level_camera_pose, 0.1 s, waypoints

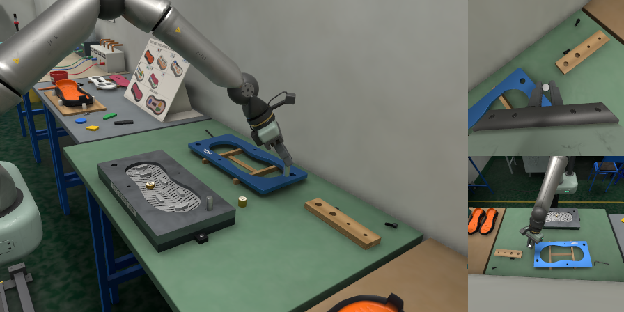R 158 427 920, 57 82 1, 0 1 -100, 15. Base. Camera 538, 2 42 91, 100 -4 0
R539607480557582501500501400015 B500500500

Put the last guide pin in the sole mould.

R522607482556583500499500400000 B500501500
